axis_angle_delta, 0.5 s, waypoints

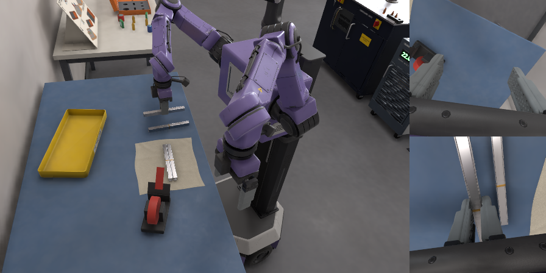R 378 -164 66, 0 -1 -100, 17 99 -1, 15. L 441 422 282, 0 0 -100, 0 100 0, 94. Base. Camera 727 767 844, -37 -63 -68, -88 47 5

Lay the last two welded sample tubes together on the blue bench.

right position: 0.1 0.6 0.1; rotation: 0.83 -0.37 0.42 0.7; gripper: 0.0
left position: -0.1 -0.1 0.1
